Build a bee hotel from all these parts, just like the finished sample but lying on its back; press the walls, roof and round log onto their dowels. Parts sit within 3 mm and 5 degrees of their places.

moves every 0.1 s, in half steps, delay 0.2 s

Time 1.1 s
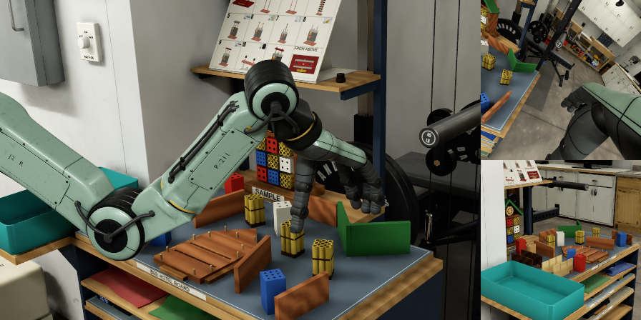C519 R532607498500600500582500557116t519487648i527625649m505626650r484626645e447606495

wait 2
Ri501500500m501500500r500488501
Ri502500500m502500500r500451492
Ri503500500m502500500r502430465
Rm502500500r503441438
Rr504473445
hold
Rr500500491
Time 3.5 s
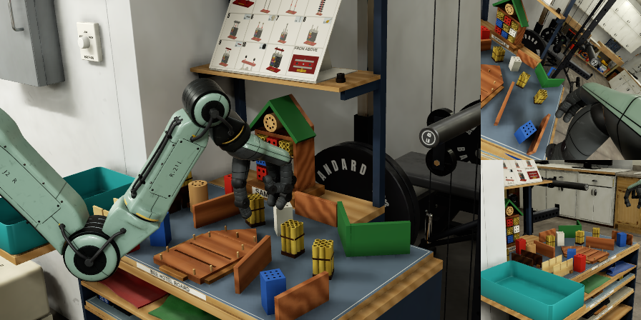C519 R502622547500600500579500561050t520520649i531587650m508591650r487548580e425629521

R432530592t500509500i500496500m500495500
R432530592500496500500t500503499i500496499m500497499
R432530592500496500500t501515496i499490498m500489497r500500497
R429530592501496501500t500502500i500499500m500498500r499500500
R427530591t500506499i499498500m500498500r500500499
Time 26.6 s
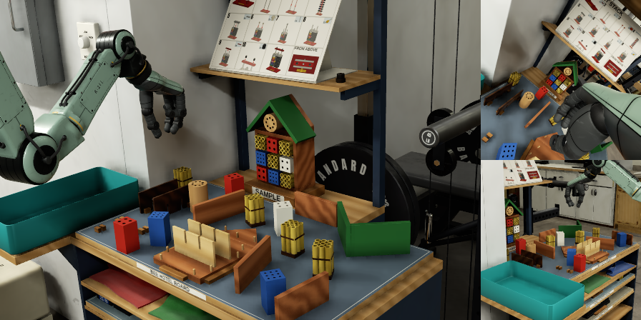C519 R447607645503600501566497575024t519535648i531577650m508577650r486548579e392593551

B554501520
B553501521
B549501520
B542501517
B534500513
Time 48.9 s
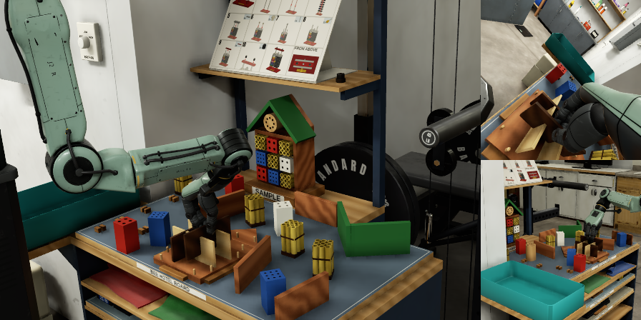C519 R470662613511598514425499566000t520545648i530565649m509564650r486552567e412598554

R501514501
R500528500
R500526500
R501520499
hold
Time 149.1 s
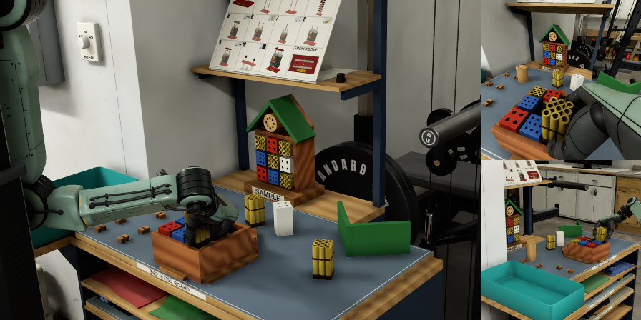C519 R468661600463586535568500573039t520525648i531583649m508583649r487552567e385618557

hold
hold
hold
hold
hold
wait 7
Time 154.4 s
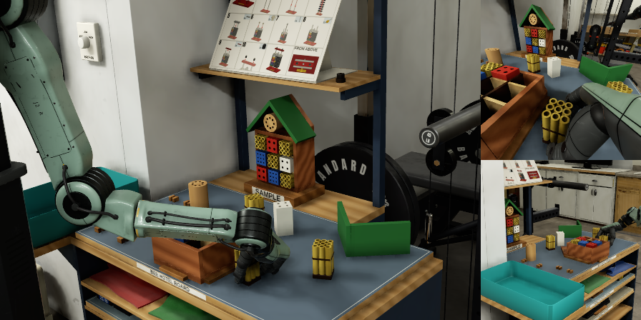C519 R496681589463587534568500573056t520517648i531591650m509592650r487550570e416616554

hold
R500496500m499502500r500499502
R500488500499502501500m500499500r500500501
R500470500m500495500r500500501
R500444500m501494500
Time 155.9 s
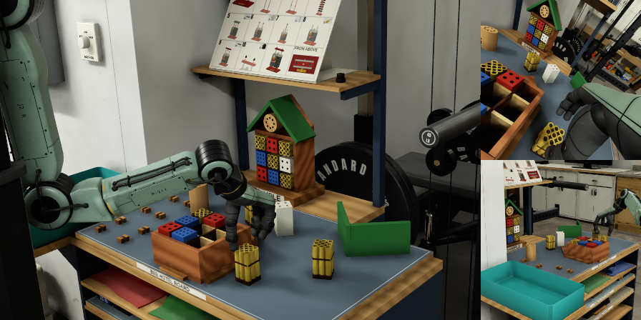C519 R495660591495600504569500572062t520516649i531596650m509597649r487549580e396618557

hold
hold
R499516499500498500500i500499500
R500530497500496500500t500504499i500495500m500496500
R500528500
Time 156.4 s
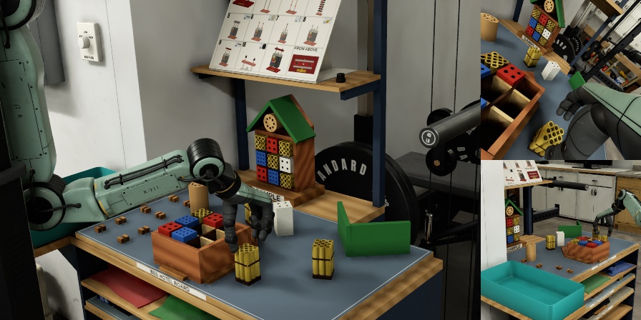C519 R495661591500600500569500572062t520516649i531596650m509597649r487549580e393618557

R500518500t500504500i500495500m500495500
Rt500504500i500495500m500496500
R500502500i500495500m500496500
Rt500504500i500495500m500496500
Rt500504500i500495500m500496500
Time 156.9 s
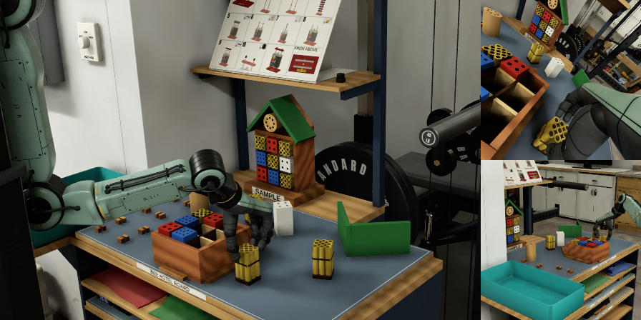C519 R495667591500600500568500573051t520520649i531589650m509591649r487549580e392618557

Rt499504500i500495500m500496500
Rt499499500i499500500m500496500
Rt500499500i500501500m500496501
Rm500496501
Rt501505500i500498500m499500500
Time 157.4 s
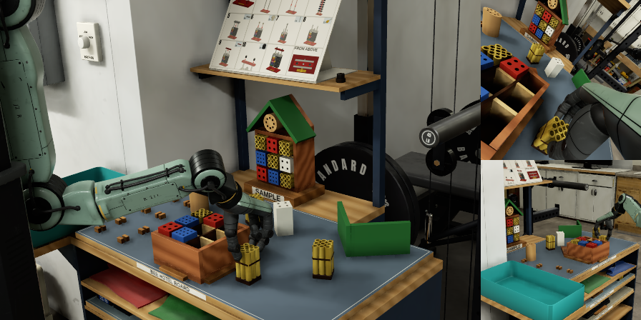C519 R495667591500600500568500573043t519523649i531584650m508585649r487549580e393618557

Rt501512498i500495499m500498498r500500498
Rt501517497i499492498m500495497r500500496
Ri499492498m500493497
Rt500515497i499491498m499492498r500500496
Rr500500497
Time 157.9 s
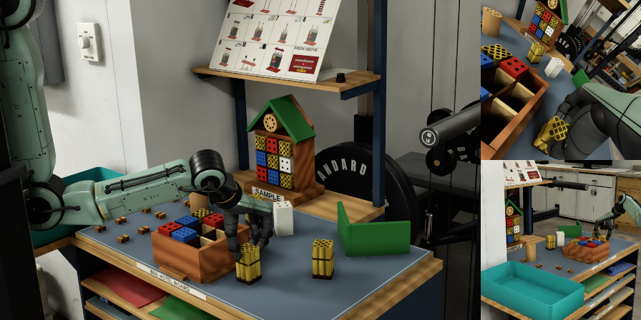C519 R495667591500600500568500573040t520525649i531584650m508584650r487549578e393618557

Rr500500497
Rm500493498r500501497
hold
R500498500r500501497
R499486501
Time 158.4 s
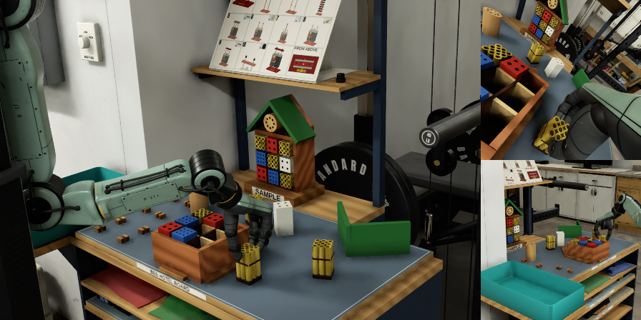C519 R495667591500600500568500573040t519525648i531583650m508584650r487549572e393618557

R497472506497500500500r500501497
R494450519
R491432533497500500500
R486426544494500500500r500501499
R483430557492502500500
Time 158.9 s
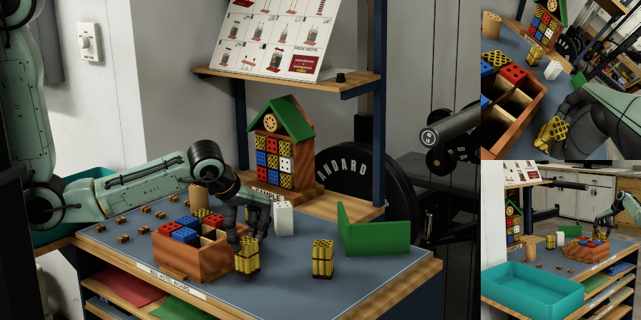C519 R494660593500600499568501573040t519525648i531583650m508584650r487551568e393618557

R479440570490502502500
R475452577490500502500
R475468577492500500500
R478484572492502500500
R484494553494502500500
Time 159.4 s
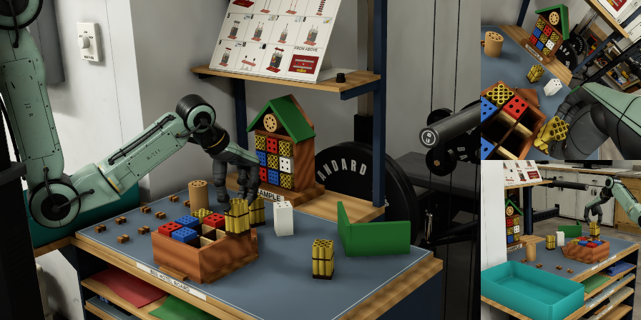C519 R489643609500600490569507572039t519525648i531583650m508584650r487551567e399618559

R490500532497500500500
R496504513
R500502503
hold
hold
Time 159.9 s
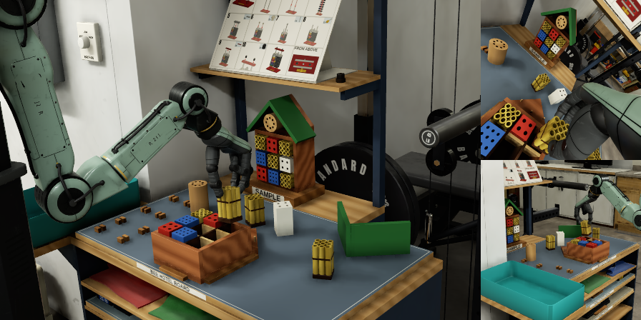C519 R485641621500599485570511571039t519525648i531583650m508584650r487551567e402618563

R500520500501500501500
R499538501503502503500
R499528504
R499512510
R500508506504500498500
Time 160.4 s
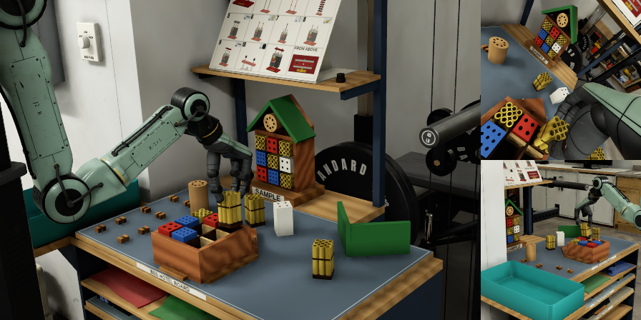C519 R485645622499599486570511571039t519525648i531583650m508584650r487551567e401618562

R500512494510500498500
R501518482518500501500
R502526474524500500500
R501542482517500499500
R500554494
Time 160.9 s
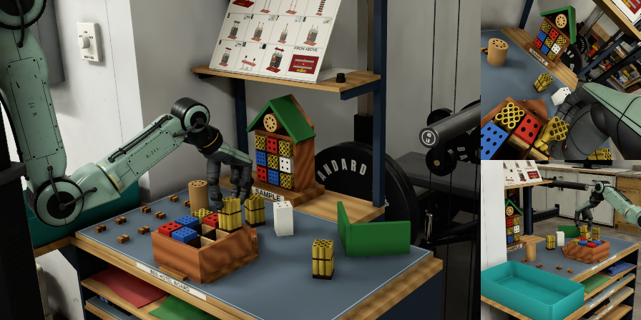C519 R485649621499600494570506571040t519525648i531583650m508583650r487551567e397618559

R500548500
R499536501
R500518500
hold
hold
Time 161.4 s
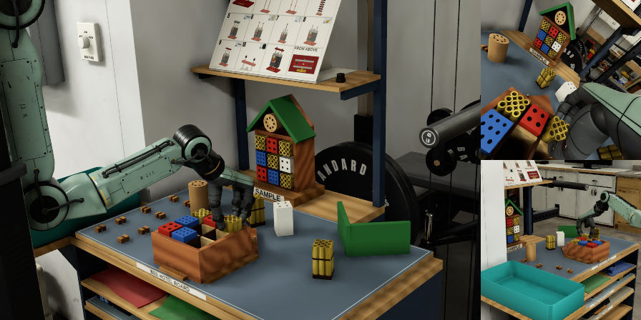C519 R485661619499600501570500571039t519525648i531583650m508584650r487551567e392618556

hold
R500500500t501512498i499494499m500495498
R500498500t500504500i500498500m500498500
Rt500499500i500501500m500501500
R500496500
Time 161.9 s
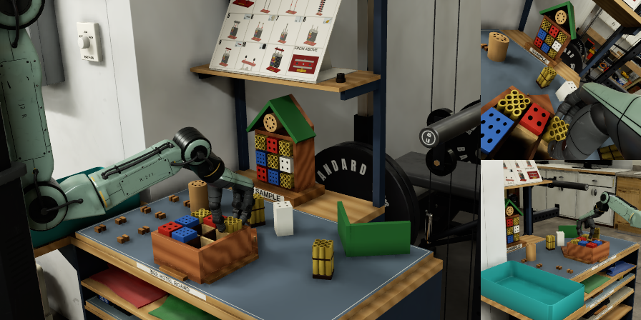C519 R485662619499600501570500571040t519525648i531583650m508583649r487551567e391618556

Ri500501500m500501500
R501494501t500499500i500501500m500501500
R506482505t500497500i500503500m500503500
R516470512t500493500i500508500m500508500r500499504
R544472535t501492500i500511500m500510500r500499506
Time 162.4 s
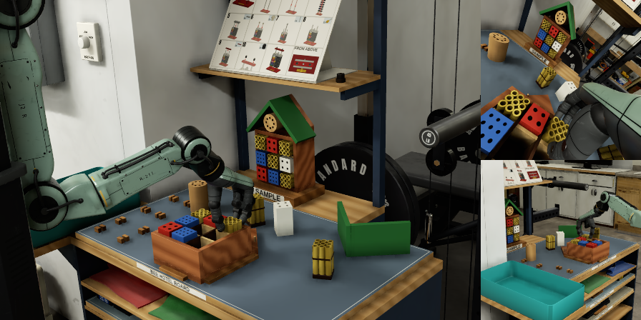C519 R485661619499600501570500571044t519523649i531585650m508585650r487551567e392618556

R572478558t501495500i500508500r500499506
R585488567t501499500r500499507
R582496564r500499506
R559498546t500501500r500499505
R535496527
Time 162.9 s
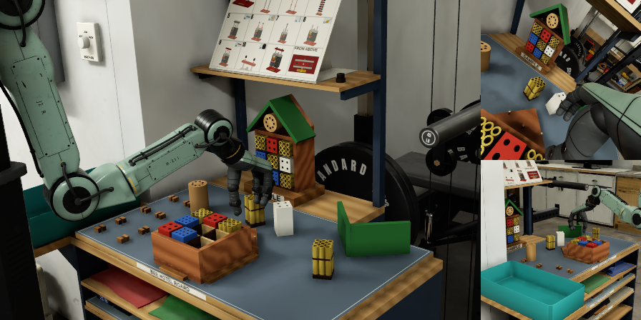C519 R499655631499600501570501571062t519515649i531595650m508596650r487550575e409617565

R513498512r500499501
hold
hold
hold
B499500499
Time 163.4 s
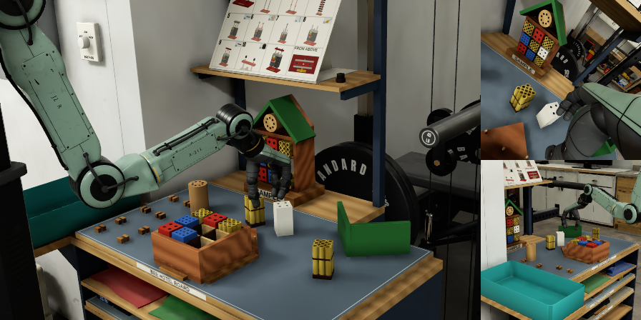C519 R508654638499600501570500571061t519516649i531596650m508596650r487548579e418614571

B494500492
B484500478
R501498496 B474501463
B466502451
R500496492 B462502447
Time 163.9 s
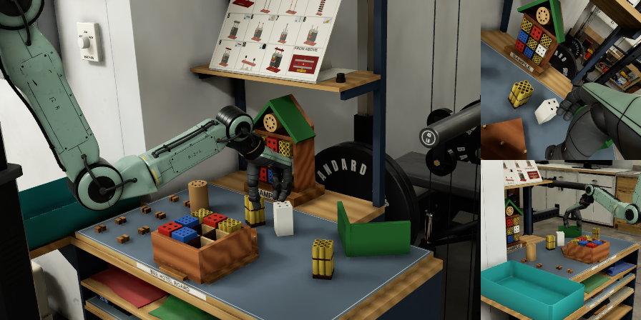C519 R509655633499600500572501570061t519516649i531596650m508596650r487548579e417614567

B463502450
R499500501500502500500 B468502455
R500502506 B476501467
B487501483
R500502506
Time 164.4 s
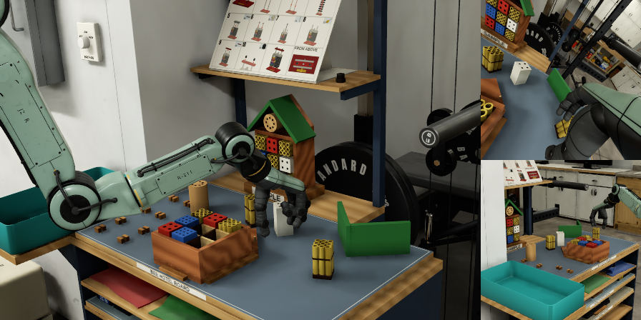C519 R514654590499600501584500555061t519516649i531596650m508596650r487548579e412614544

hold
hold
hold
R499498499500498500500
hold
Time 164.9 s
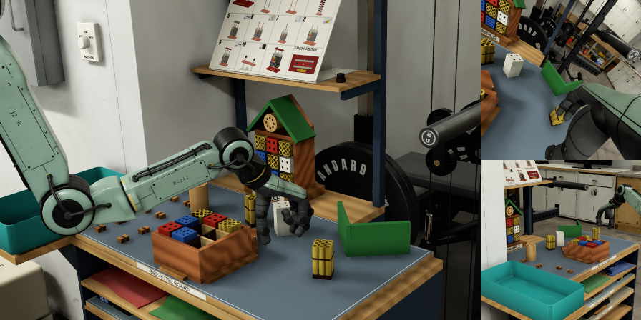C519 R514655584499600501586500552061t519516649i531596650m508596650r487548579e410614540

hold
R498502517 B500500500
R493500537500502500500
R487502570500504500500
R484504600500506500500
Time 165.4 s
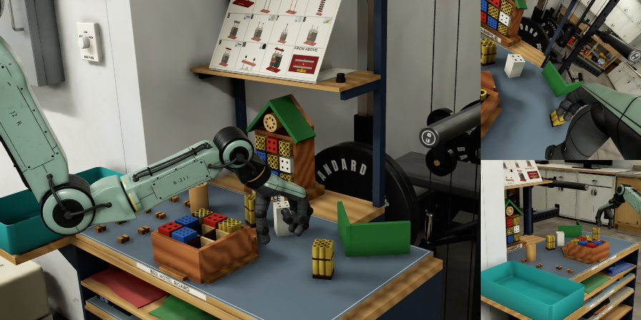C519 R514655587499600501585500552061t519516649i531596650m508596650r487548579e411614542

R482506614499506499500
R481504621499506499500
R480504623501506499500
R478504621501506499500
R480504623501506499500
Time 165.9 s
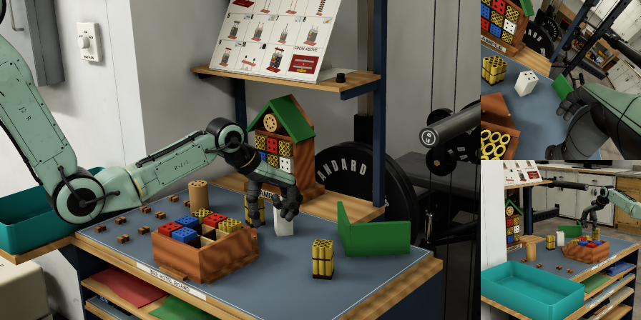C519 R510656612499600500588501548061t519516649i531596650m508596650r487548579e413612550

R480504623501506499500
R480504623500506500500
R481504621500506500500
R482506611501504499500
R484510597501504499500
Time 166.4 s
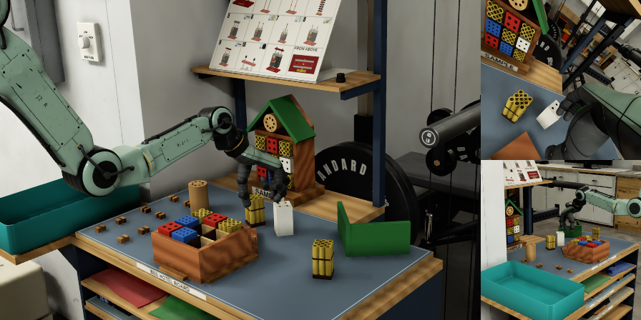C519 R504657647499600500591501542061t519516649i531596650m508596650r487548579e418605569

R489514568
R495512538501502499500
R498508514
hold
hold
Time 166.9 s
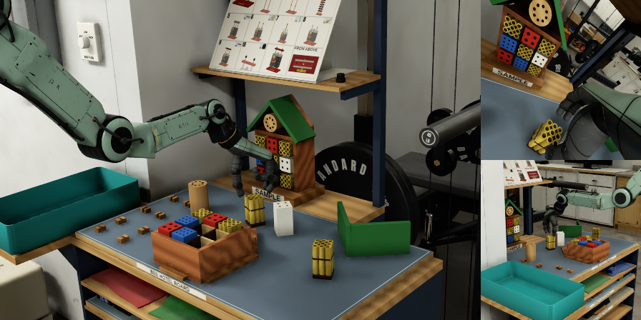C519 R500660670500600499592501539061t519516649i531596650m508596650r487548579e423594586

hold
hold
R501516499t500504500i500496500m500497500
R500532497t500505500i500495500m500495500
R500528497t500505500i500495500m500495500
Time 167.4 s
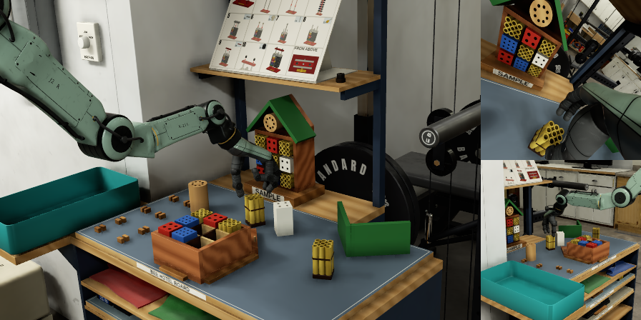C519 R500661670500600500592500539061t519516649i531596650m508596650r487548579e422594586

R500518500t500504500i500495500m500495500
R500508500t500504500i500495500m500495500
Rt500504500i500495500m500495500
Rt500504500i500495500m500495500
Rt500504500i500495500m500495500
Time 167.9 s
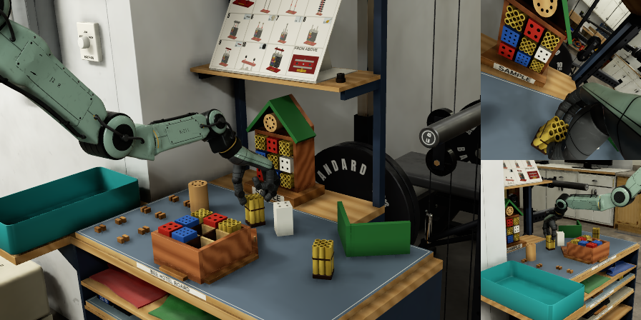C519 R500667670500600500592500539046t520523649i531587650m508588650r487548579e423593586

Rt500499500i500499500m500495500
Rt500506499i499498499m500499499
Rt501512498i499496499m500497499r500500497
Rt501518497i499493499m500495498r500500496
Rt501516497
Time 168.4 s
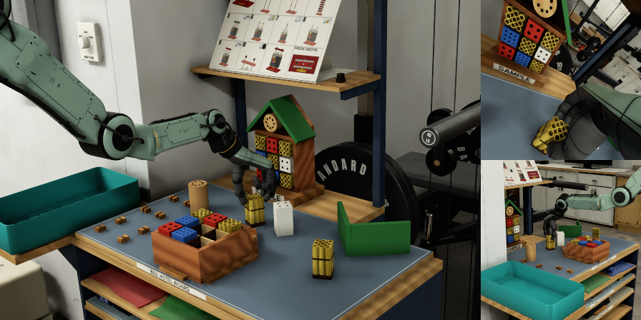C519 R500667670500600500592500539042t520523649i531584650m508584650r487548579e423593586

Rt501516497i499491498m499492498r500500497
R500498500r500500497
R499486499r500500497
R498470496500498500500r500501497
R492454485497496500500r500501497
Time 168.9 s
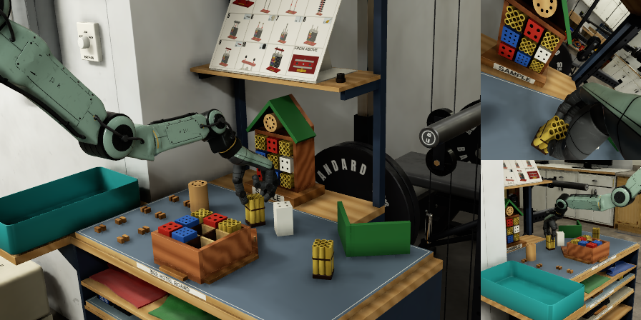C519 R500666670500600500592500539039t520526649i530584650m508584650r487548574e423594586

R486444471497494500500
R480444460499494501500r500501497
R474452446496492502500
R469458436494488503500
R466460428494488503500r500502499
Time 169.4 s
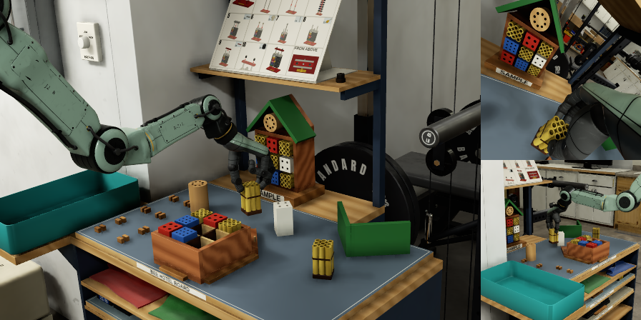C519 R497654664500600499591500542039t520526649i530584650m508584650r487550570e419600579

R463456422494488503500
R458456415493486505500
R457460411492484503500
R455472407492484503500
R454486406492484503500
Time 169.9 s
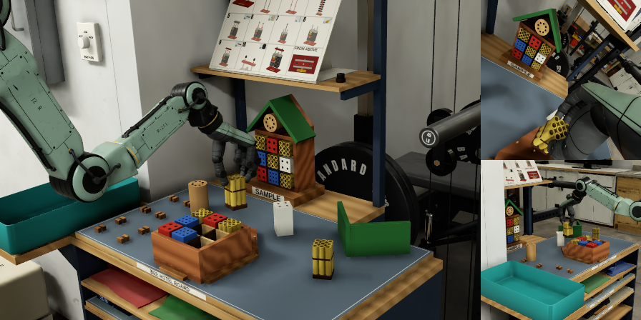C519 R487642643500600495585503553039t520526649i530584650m508584650r487552568e410609564

R452494404492484503500
R452500404492484503500
R455506410493484502500
R460514417493486502500
R470516438493490502500
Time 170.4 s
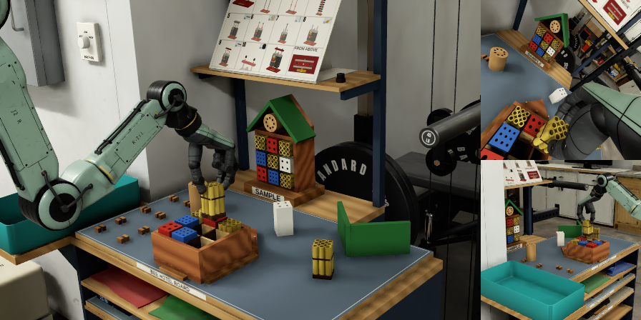C519 R473637614500599489574507566039t520526649i530584650m508584650r487552568e395617544

R480516463496494502500
R491512483497496503500
R497504494
R501500499
hold
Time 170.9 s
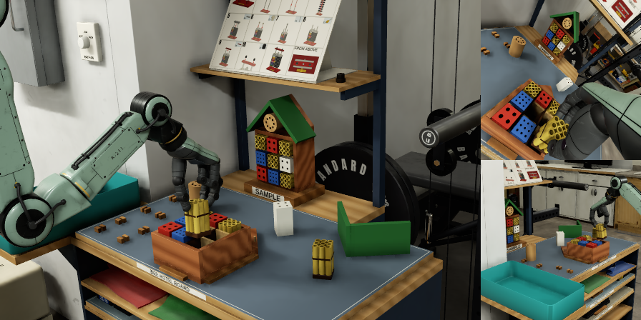C519 R467641602501599486569510572039t520526649i530584650m508584650r487552568e389618537

hold
R500516500
R501536499
R500532503t500516497
R499514510
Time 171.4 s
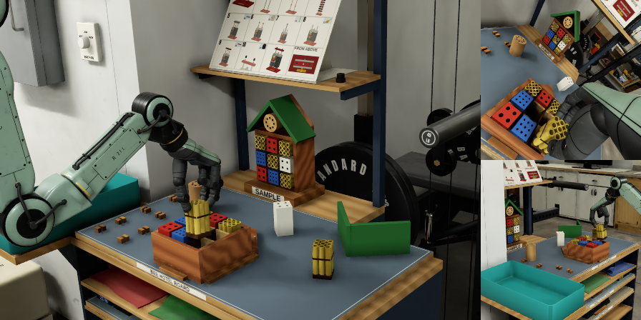C519 R467642602500599485569511572039t520526649i530584650m508584650r487552568e388618537

R500508506504500498500
R501514499508500500500
R501520484516500501500
R502526474524500500500
R502542477520500499500
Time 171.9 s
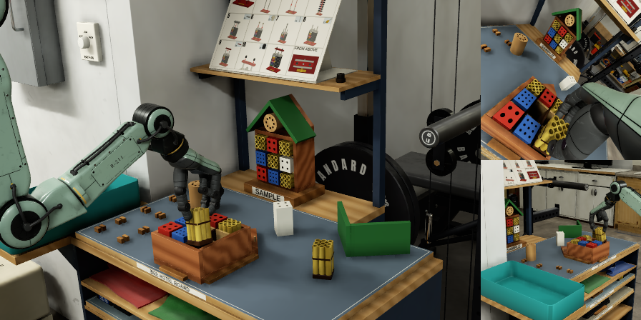C519 R467648603500599489569508572039t519525649i530583650m508583650r487552568e385618534

R502558489
R503560497
R501550499
R501532499500500500500
R500516497
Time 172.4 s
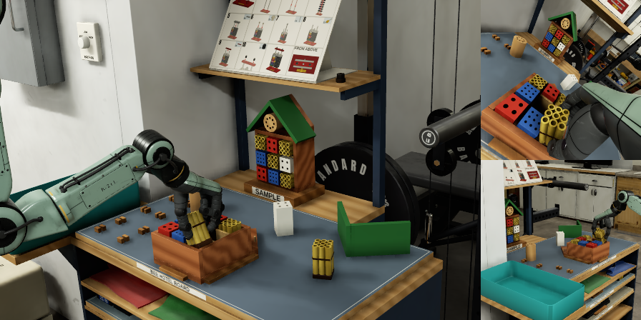C519 R467658600500600500569500572039t520525649i530583650m508583650r487552568e378618530

hold
hold
R501500499
R500488497
R500470500
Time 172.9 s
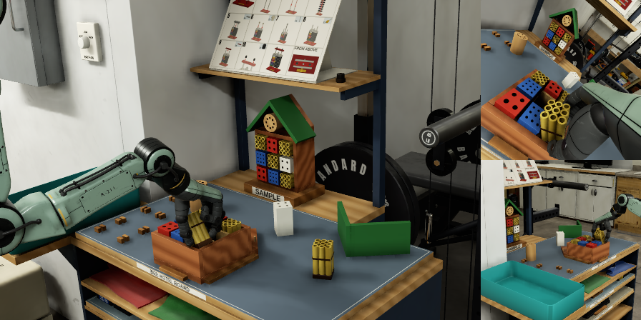C519 R467661600500600500569500572039t519525649i530583650m508583650r487552568e378618530

R501458501501500501500
R511468494504500504500
R526486486509500508500
R546502477515500516500
R562510468519502523500
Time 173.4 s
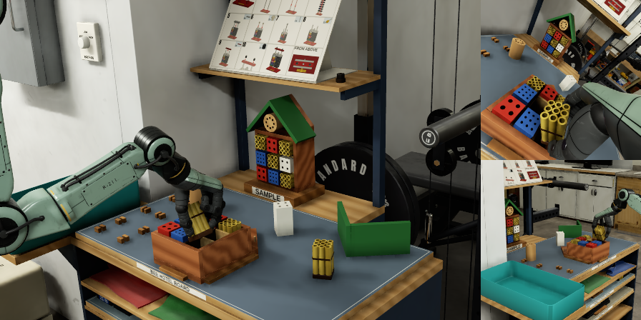C519 R468654599499600502569500572039t519525649i530583650m508583650r487552568e380618531

R569522463524502524500
R569540463524500524500
R561552466521500522500
R551558474518502519500
R542564478515502514500
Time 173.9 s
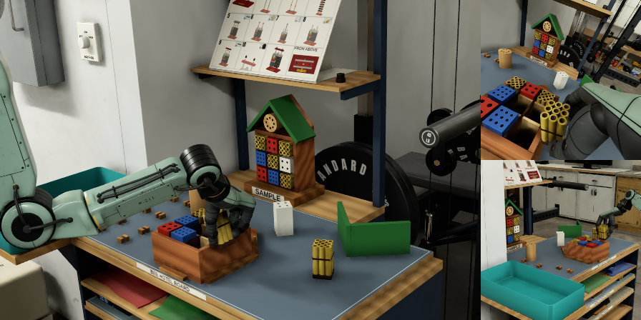C519 R483659592478595521569500572039t519525649i530583650m508584650r487552568e395618536

R533568482512502511500
R525564485509502508500
R514546491
R506528497500500500500
hold
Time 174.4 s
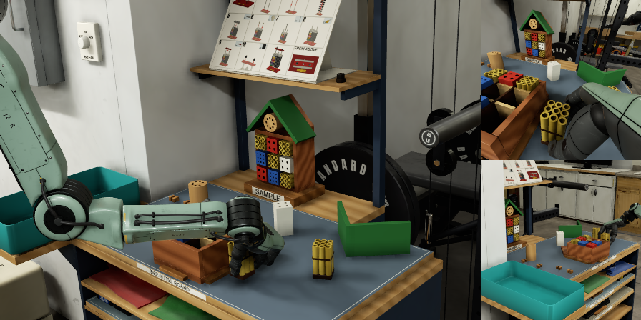C519 R494676586465587535570500572039t519525649i530583650m508584650r487552568e411614535

R500502500
hold
hold
Rt500511498i500495499m500495498
Rt500503500i500499500m500499500
Rt500499500i500501500m500501500
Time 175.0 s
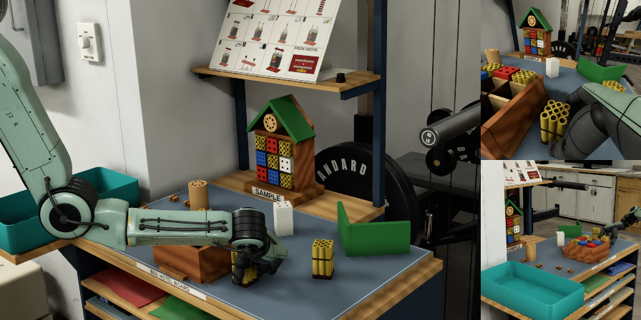C519 R495680586465587535570500572040t519525649i531583650m508584650r487552568e413614535

hold
Rt500499500i500501500m500501500
Ri500501500m500501500
Rt500497500i500504500m500504500
Rt500494500i500508500m500508500r500498504
Rt500492500i500510500m500510500r500499506
Rt501495500r500499506
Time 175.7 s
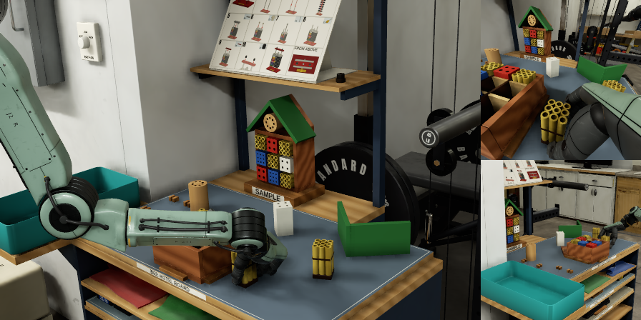C519 R495680586465587535570500572047t519522649i531587650m508588650r487552568e413614535

Rr500499506
Rr500498505
R500496500r500498505
R500486500
R500472500t500501500
